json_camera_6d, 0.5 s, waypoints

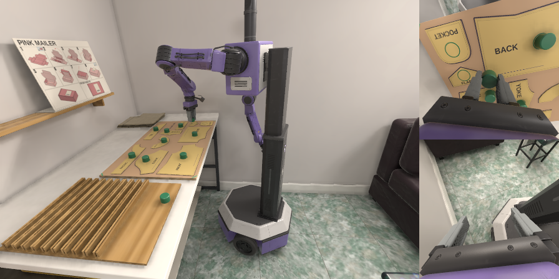R 513 157 1571, 57 82 -8, -43 21 -88, 94. L -118 -137 1330, 7 91 40, -52 37 -77, 33. Base. Camera 1286, -7 -91 -41
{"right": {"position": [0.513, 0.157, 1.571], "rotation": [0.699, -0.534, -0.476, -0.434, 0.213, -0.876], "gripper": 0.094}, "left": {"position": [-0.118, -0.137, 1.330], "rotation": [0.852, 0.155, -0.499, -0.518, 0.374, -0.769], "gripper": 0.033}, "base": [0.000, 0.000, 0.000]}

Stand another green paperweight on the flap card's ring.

{"right": {"position": [0.513, 0.157, 1.571], "rotation": [0.699, -0.534, -0.476, -0.434, 0.213, -0.876], "gripper": 0.094}, "left": {"position": [-0.109, -0.134, 1.414], "rotation": [0.853, 0.161, -0.497, -0.518, 0.381, -0.765], "gripper": 0.000}, "base": [0.000, 0.000, 0.000]}
